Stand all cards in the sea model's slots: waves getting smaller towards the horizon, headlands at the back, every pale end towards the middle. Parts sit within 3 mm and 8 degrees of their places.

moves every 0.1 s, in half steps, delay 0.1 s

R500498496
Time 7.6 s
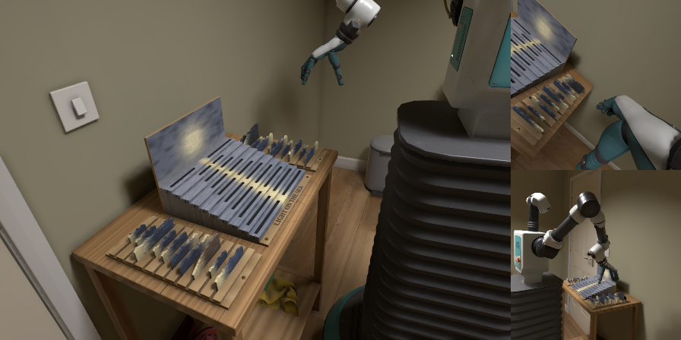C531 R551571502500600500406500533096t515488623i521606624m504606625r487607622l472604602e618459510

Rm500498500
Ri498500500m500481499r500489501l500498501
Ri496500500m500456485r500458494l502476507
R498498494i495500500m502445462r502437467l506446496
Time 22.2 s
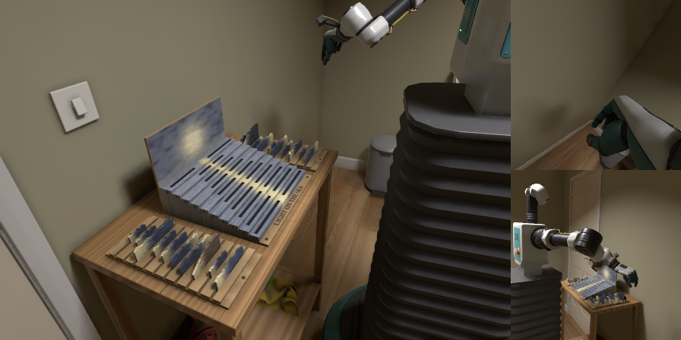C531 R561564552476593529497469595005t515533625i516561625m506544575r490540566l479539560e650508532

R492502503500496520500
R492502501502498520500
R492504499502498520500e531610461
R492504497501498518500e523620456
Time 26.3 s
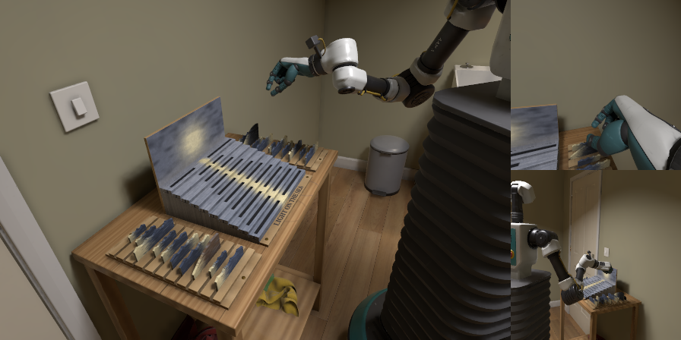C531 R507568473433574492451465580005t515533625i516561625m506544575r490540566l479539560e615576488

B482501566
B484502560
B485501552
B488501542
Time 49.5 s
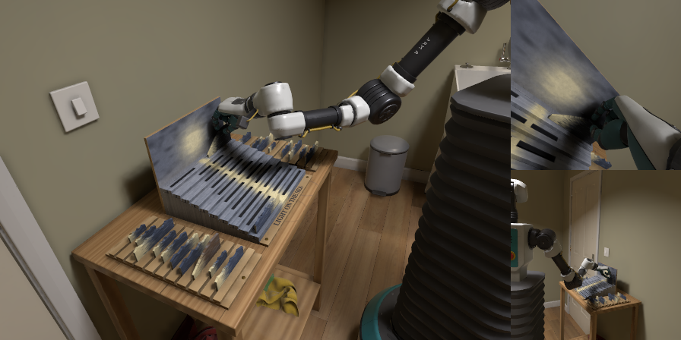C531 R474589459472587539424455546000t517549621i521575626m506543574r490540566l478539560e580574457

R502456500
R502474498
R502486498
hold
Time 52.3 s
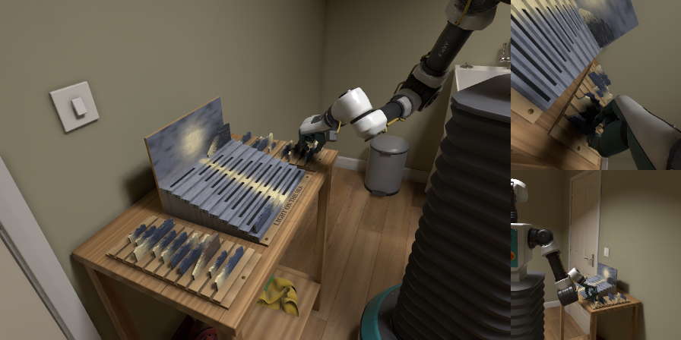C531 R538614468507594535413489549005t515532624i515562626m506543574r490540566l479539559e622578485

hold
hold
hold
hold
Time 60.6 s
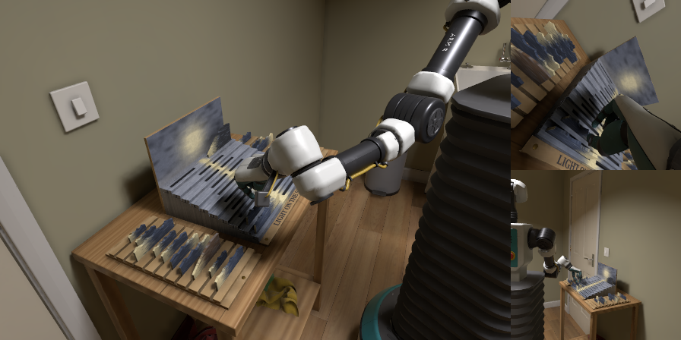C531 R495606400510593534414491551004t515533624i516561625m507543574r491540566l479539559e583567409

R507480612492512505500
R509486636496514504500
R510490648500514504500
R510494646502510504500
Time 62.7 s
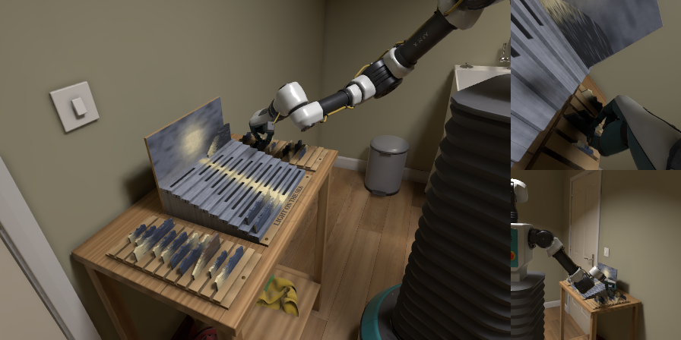C531 R501613487508593535413489549004t515533624i516561625m507543574r491540566l478539559e594567489

Rt500505500i500496500
hold
R502496498t500505500i500496500
Rt500504500i501496500
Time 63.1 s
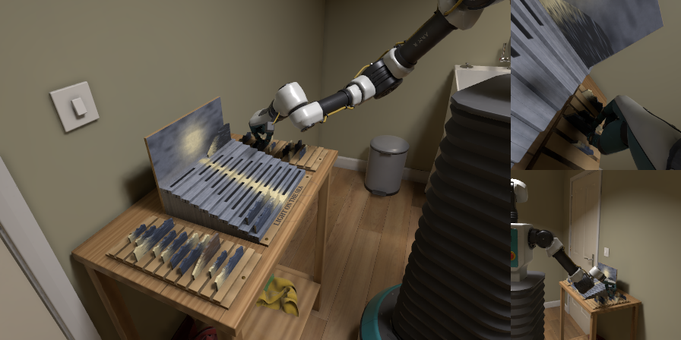C531 R501613487508593535413489549000t515537624i516558625m507543574r491540566l478539559e593567489

Rt500504500i501496500
Rt500502500i500499500
Rt500504498i500496498m500500499r500500499
Rt501507497i501493497m500500497r500500497l501501498
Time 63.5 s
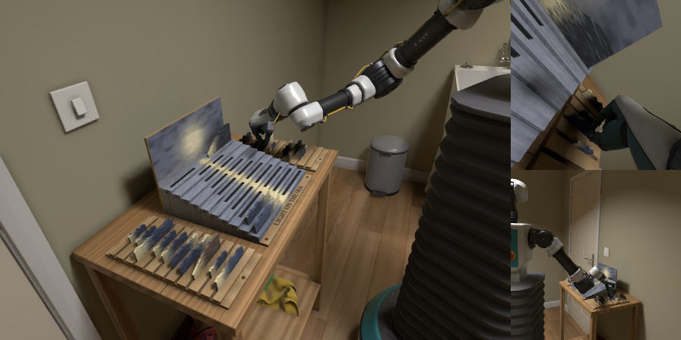C531 R501613487508593535413489549000t515539625i516556626m507544574r491540566l478539559e593567489

R500488498
R500472498t500507498i501493498m500500497r500500497l501500497
R500460494501490492500m500500497r500500497l500500498
R501462488502474480500m500500497l500500498
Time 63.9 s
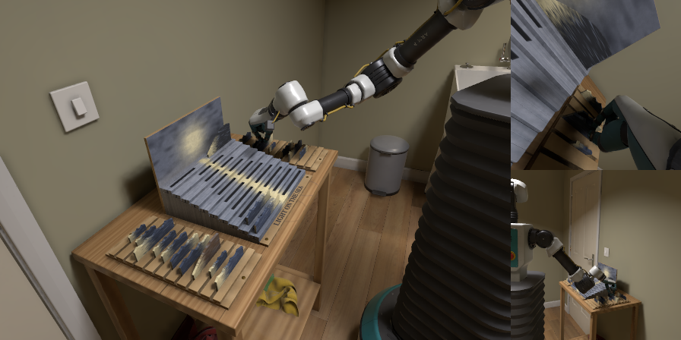C531 R500611487508593535413489548000t515540624i516555625m507544570r491540562l479539557e592565491

R500466476503458468500t501507498m500500497r499500497l500500498
R503470466503448462500
R506472453501440458500m500500497r500501498l500501498
R510472445498432456500
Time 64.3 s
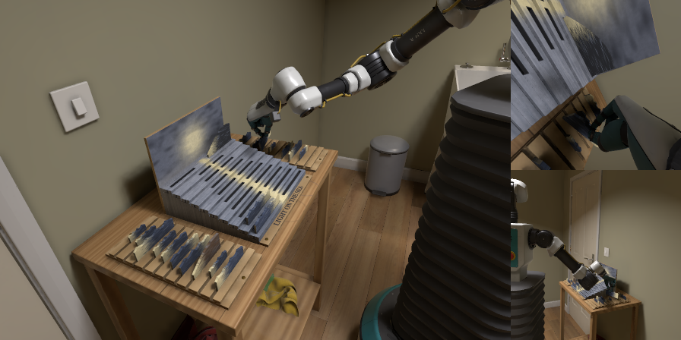C531 R501605482517590541403509522000t515540624i516555625m507544567r490540559l479539554e589560494

R513474441494428456500
R517474438492426456500m500501499r499501499l500501499
R519476440491424461500
R519476440487422463500
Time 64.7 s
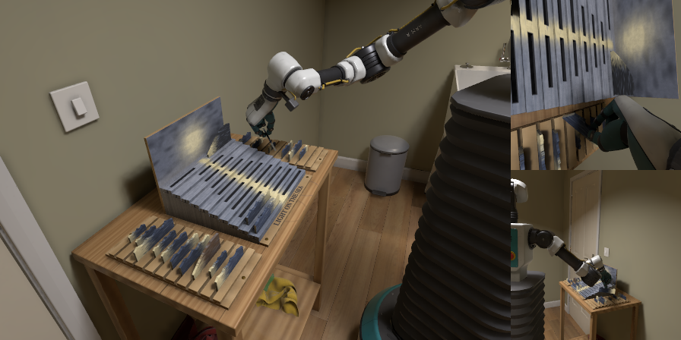C531 R504600471522585548411537474000t515540624i516555625m507544565r490541558l478541553e584556494

R523476440485422465500
R525476442483422469500
R526478444482422473500
R526480448480422478500
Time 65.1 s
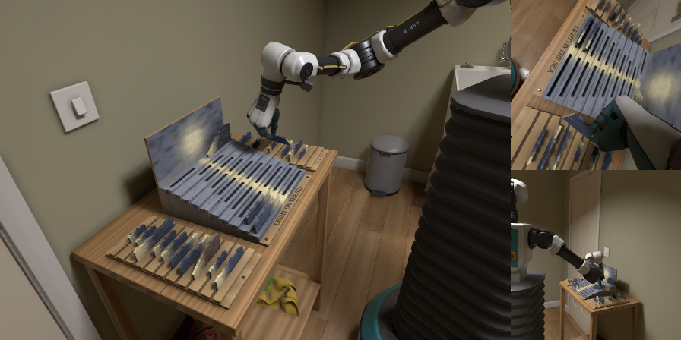C531 R508596460514586549447549430000t515540624i516555625m507545565r490542558l478541553e579553494

R524482450478426482500
R522486454477428484500
R521492458475432486500
R521496460471434488500
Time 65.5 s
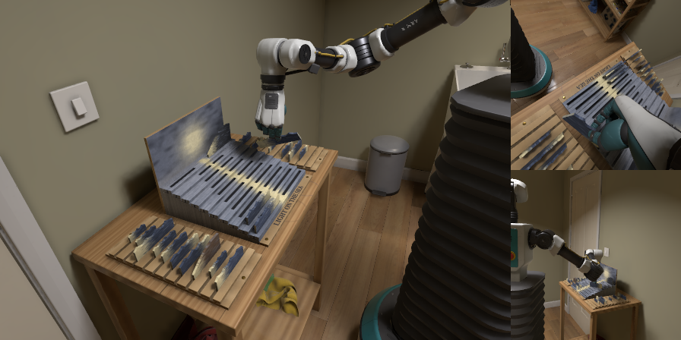C531 R512594450502591541494541409000t515540624i516555625m507545565r490542558l478541553e577551492

R521502462469434490500
R521506464467436495500
R521512464462434497500
R519514466458434499500
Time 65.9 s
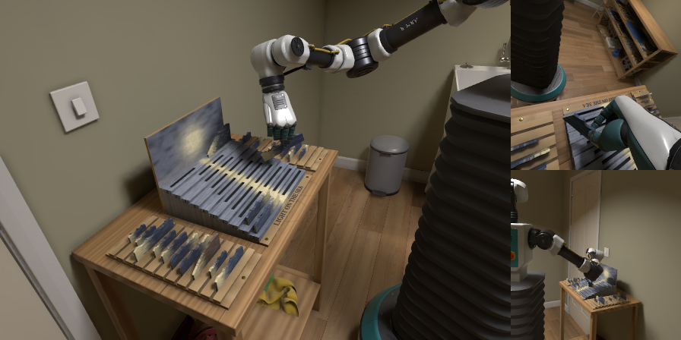C531 R516595442494598519538520410000t515540624i516555625m507545565r490542558l478541553e575552491

R519516468454436504500
R519518468450436508500
R516520475449440512500
R513518483451446514500
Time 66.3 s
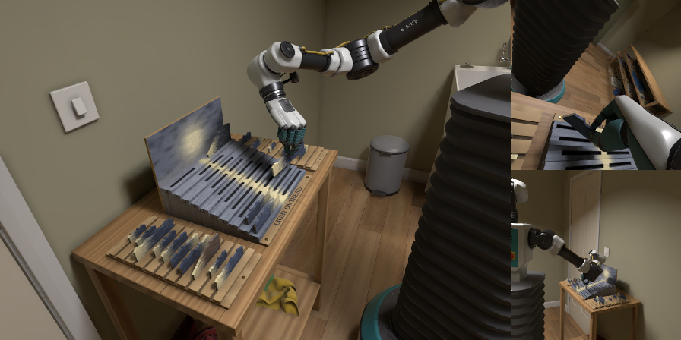C531 R519599435490598484573496432000t515540624i516555625m507545565r490542558l478541553e575553489

R507520491463462511500
R506526496480480506500
R502524498492492503500
R502512500
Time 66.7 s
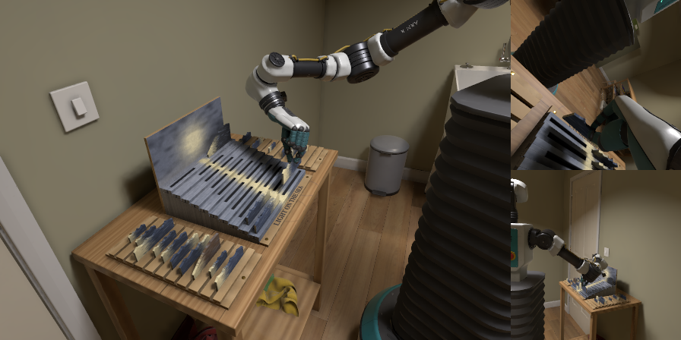C531 R520604432490591461587489452000t515540624i516555625m507545565r490542558l478541553e576556487

hold
hold
hold
R502508502496502504500
R502518506491504509500
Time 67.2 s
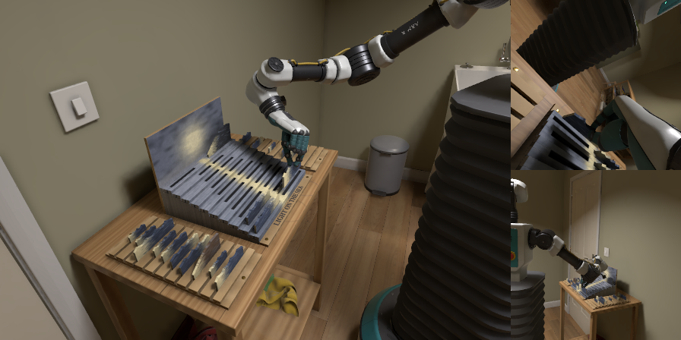C531 R520605432490591460587489452000t515540624i516555625m507545565r490542558l478541553e576556487

R504518506
R502510502
R502506498
R502508498
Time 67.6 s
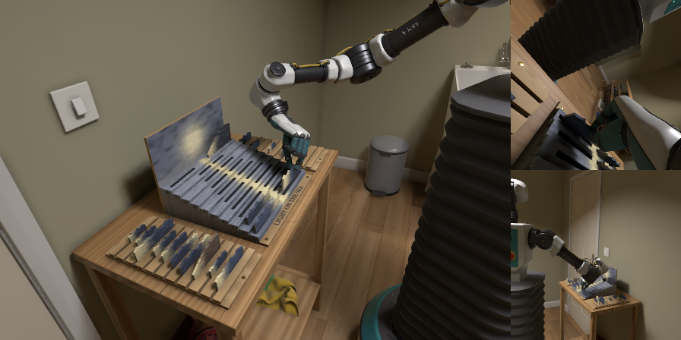C531 R520608433486589457587490451000t515540624i516555625m507545565r490542558l478541553e578556489

R502510498
R502510500
R504504504
R505500508502500500500
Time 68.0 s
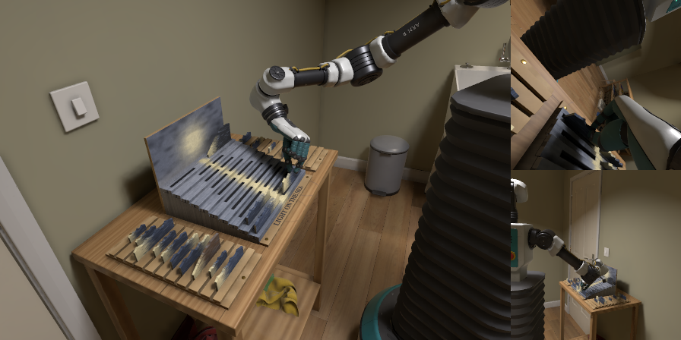C531 R520611433486589457587490451000t515540624i516555625m507545565r490542558l478541553e578557488

R504500504506500498500
R502502496510500495500
R499504492512500495500
R499502492512500495500
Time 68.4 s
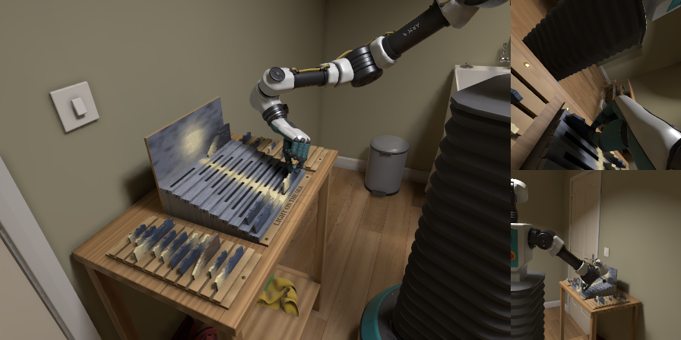C531 R521612434488591460587490451000t515540624i516555625m507545565r490542558l478541553e577559485

R500500494
hold
hold
hold
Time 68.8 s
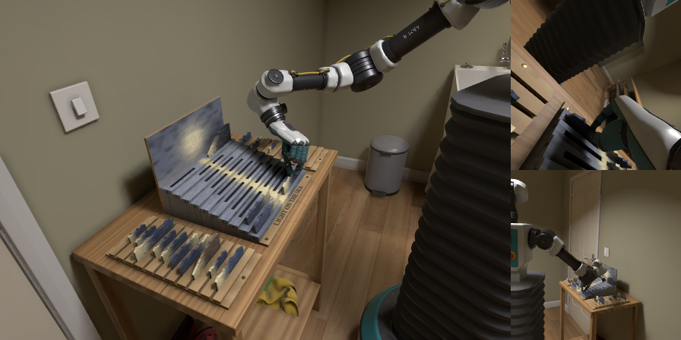C531 R520612433489593464586491450000t515540624i516555625m507545565r490542558l478541553e577560483

Rt501504499i501496499
Rt499500500i500499500
Rt500498500i500502500
Rt500496500i499504500
Rt500496500i499505500
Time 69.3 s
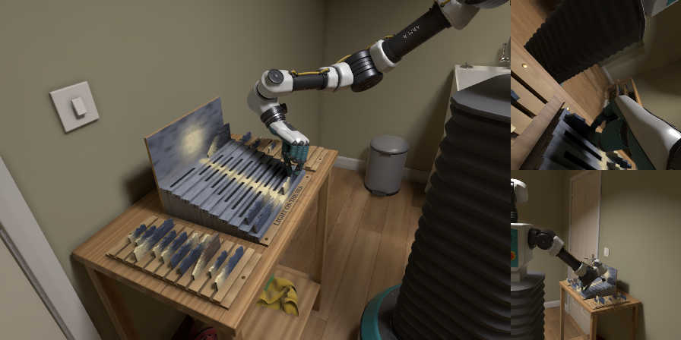C531 R520612433489593464586491451000t515538625i516557626m507545565r490542558l478541553e577560483

Rt500496500i499503500m500500501r500500501l500500501
Rm500501503r500500502l500499503
Rm500499506
Rt500499500r501497504l500500503
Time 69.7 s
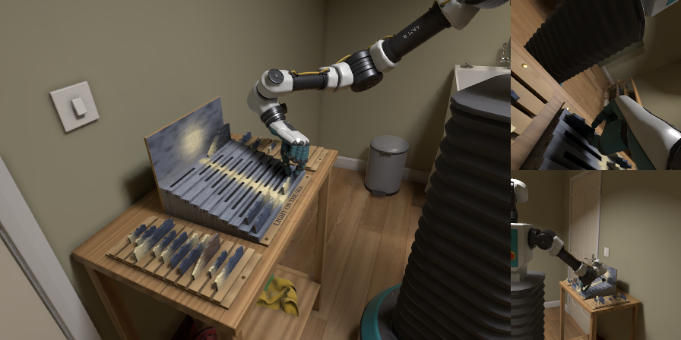C531 R520612433489593464586491451004t515534624i515560626m507545567r490542559l478541554e577560483

R504496498r501498504l501499504
R504486498m499500502
R504472498m499500502r500500502l501499503
R505464516502498498500r500500502
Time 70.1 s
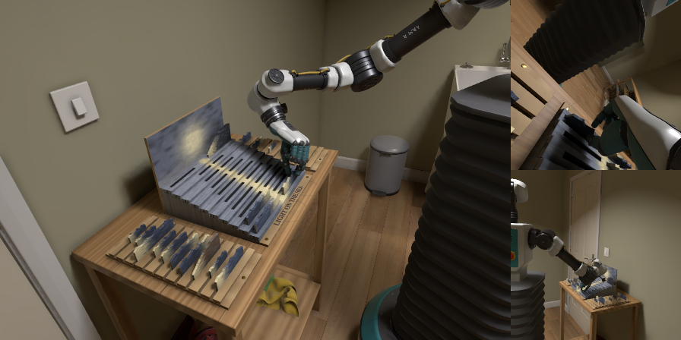C531 R520612433489593464586491451004t515533624i515560626m507544571r491539563l479540558e577559484

R510470549504498494500m500500502
R513480583507496491500
R515490607511496491500r499501501
R518496617513496491500m500500501
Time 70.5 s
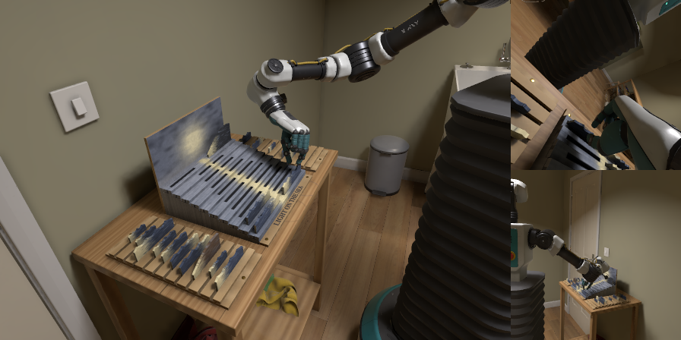C531 R522606444494594467587489452004t515533624i515560626m506544574r491539565l479539560e577551493

R522500625517498491500
R522504625517500493500
R522506617516502495500
R517514587512504497500
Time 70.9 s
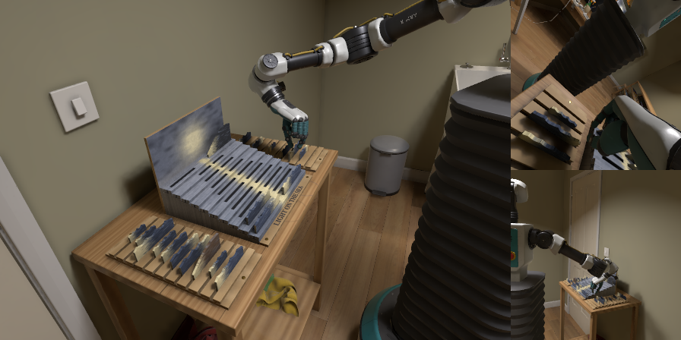C531 R526607469499597477587489451004t515533624i515560626m506544574r490540566l479539560e578540502

R510524545
R505528514
R504526498500500500500
R502516496
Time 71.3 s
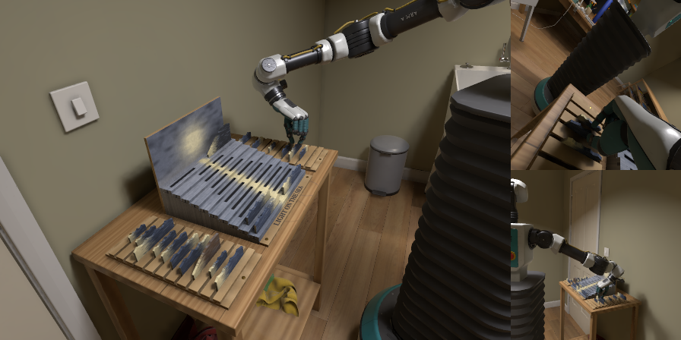C531 R527612478500598480586490450004t515533624i515560626m506544574r490540566l479539560e579541502

hold
hold
hold
Rt500505500i501495500
hold
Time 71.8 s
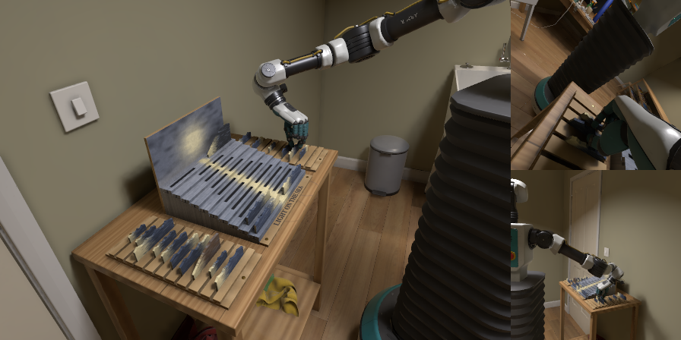C531 R527614478500598480586490450004t515533624i515560626m506544574r490540566l479539560e579543501

Rt500505500i501494500
Rt500505500i500494500
Rt500503500
Rt501504498i501495498m500500499r500500499l500500499
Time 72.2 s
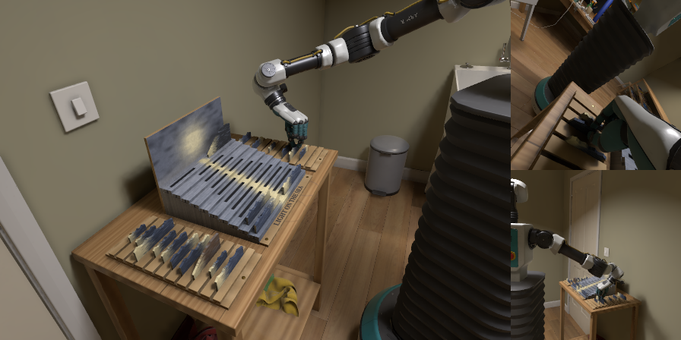C531 R527614478499598480586490450000t515538625i516555626m506544574r490540566l479539560e579543501

Rt501508497i501492497m500500497r500500497l500500497
Ri501493497
R502490498t501510497i502492497m500500497r500500497
R502476498m500500497r500500497l501501498
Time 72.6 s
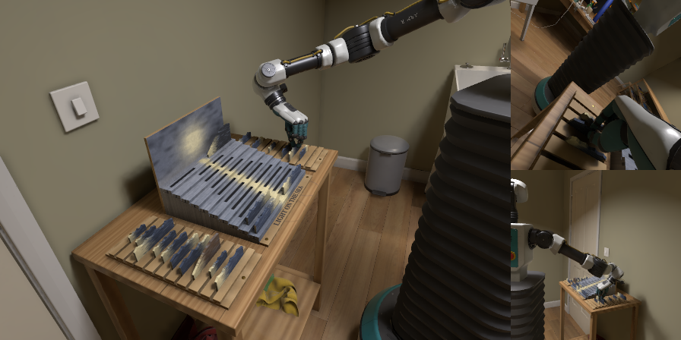C531 R527614478500598480586490450000t515538624i516554626m506544572r490540563l478540557e579543501

R502466496506504498500t500509498m500500497l501501498
R499462492515510493500m500500497r500500497l501501498
R497466482525520488500m500500497r500501497l500500498
R492466473533530485500
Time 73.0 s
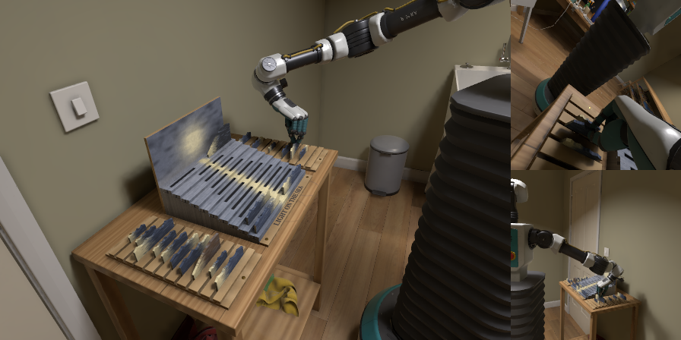C531 R527609478502599487583491446000t514539625i517554626m506544568r490540560l479541555e578540503

R487470463539536487500t502508497i500491497m500500497l500500498
R484470455541542489500
R482474451542546493500m500501498r500501499l500501499
R480476453540550495500
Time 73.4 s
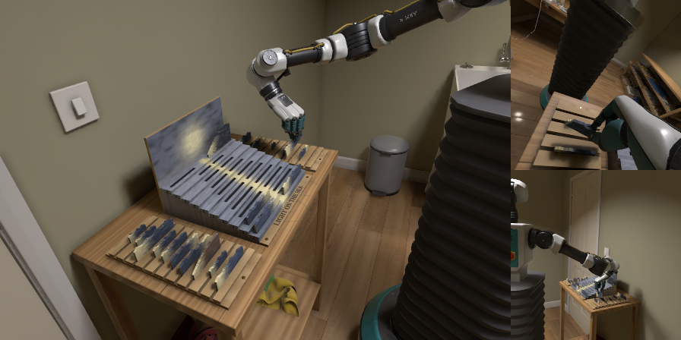C531 R524603471510599511566502425000t515539625i516554626m506544565r490541558l478541553e576544498

R478478452542556499500
R476478448542562503500
R473478444543568507500
R473480444539568511500
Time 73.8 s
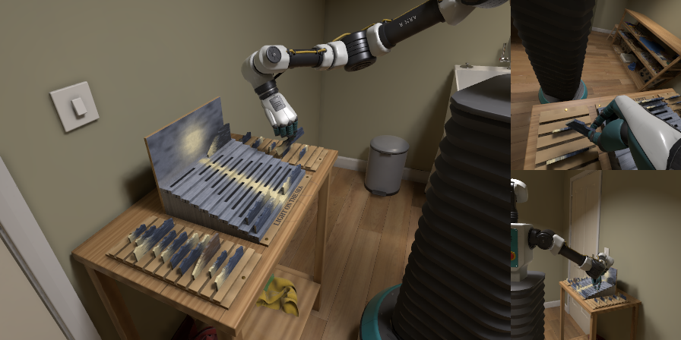C531 R520599463519592533534525409000t515539624i516554626m506545564r490542558l478541552e574550491

R471484444535566513500
R471488442530566518500
R469492438526568520500
R465494435522570524500
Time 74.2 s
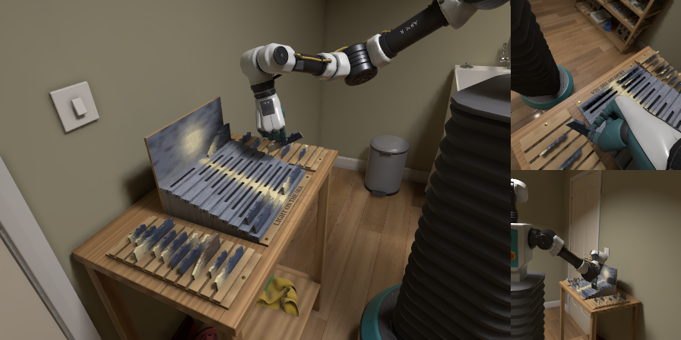C531 R514597452529586542488547412000t515539624i516554626m506545564r490542558l478541552e573558480

R462498429518570527500
R460500423517574531500
R459502419515578531500
R461502419515580533500
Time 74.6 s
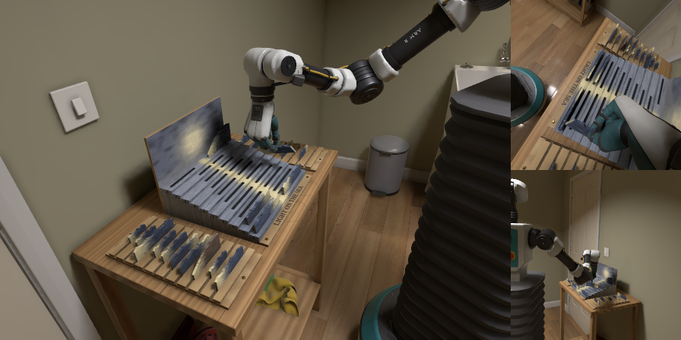C531 R506597438533587537441550436000t515539624i516554626m506545564r490542558l478541552e573567462

R461502419513580533500
R463502419513578535500
R465500421511576537500
R467500420511572539500
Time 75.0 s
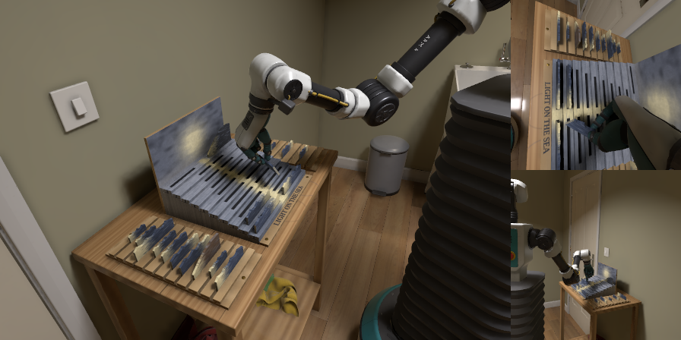C531 R498598422531591527409536481000t515539624i516554626m506545564r490542558l478541552e576571437

R472500426511568541500
R476502432511564541500
R483502443514560543500
R488502455513554541500
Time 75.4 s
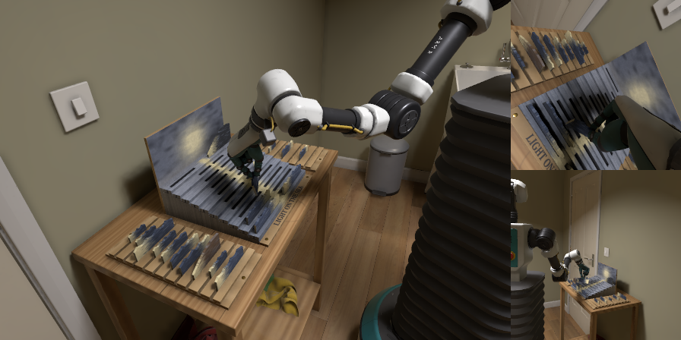C531 R492598407516596522404510527000t515539624i516554626m506545564r490542558l478541552e579570418

R494506472511540533500
R499518488506524520500
R502522498503510508500
hold
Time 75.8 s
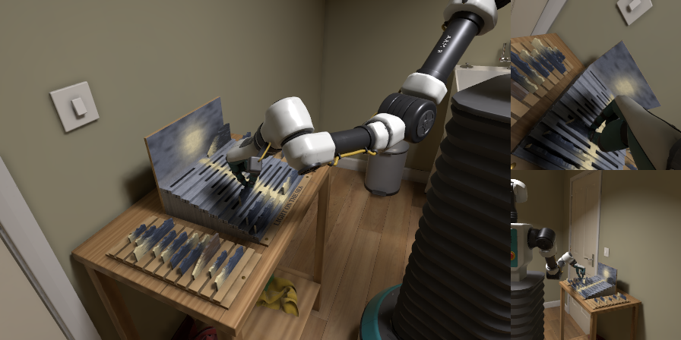C531 R490600402504597525413491549000t515539624i516554626m506545564r490542558l478541552e581568413

hold
hold
R502506496508504497500
R502514494512510495500
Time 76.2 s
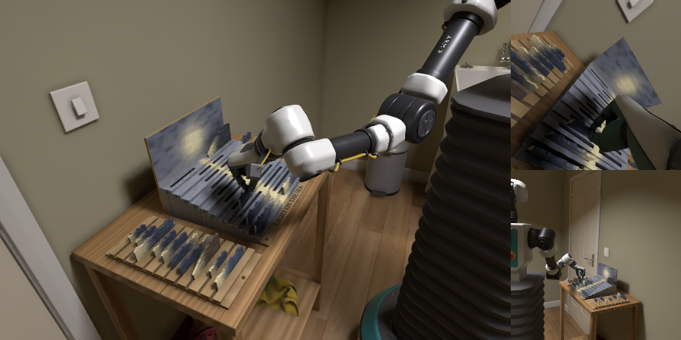C531 R490603402504596527414490550000t515539624i516554626m506545564r490542558l478541552e581568412

R502516494512508495500
R502510498
R502508500
R502506500
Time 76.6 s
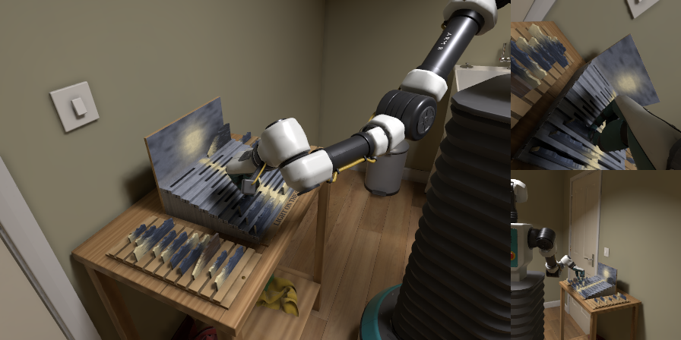C531 R490606402507595532416489553000t515539624i516554626m506545564r490542558l478541552e579565410

R504508500
R502508498
R500504494498500500500
R497500492496500502500
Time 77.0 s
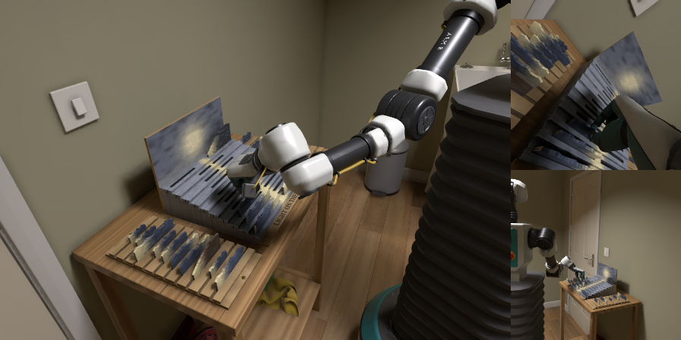C531 R490608401507595531416489553000t515539624i516554626m506545564r490542558l478541552e579565410

R502500496492500505500
R504502502490500505500
R506504505486500505500
R506502505489500507500
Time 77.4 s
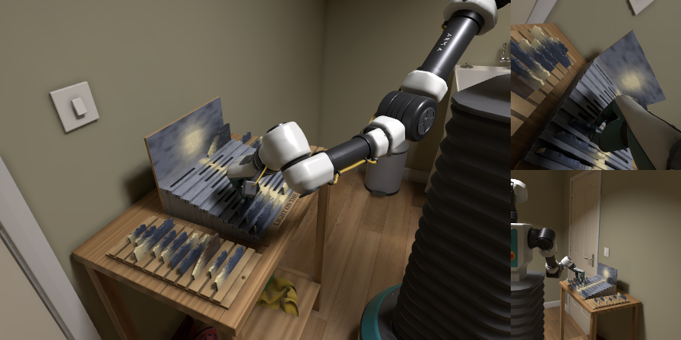C531 R490609401505597525416490554000t514539624i516554626m506545564r490542558l478541552e580567412

R504500504492500505500
R504498502
R502496500
hold
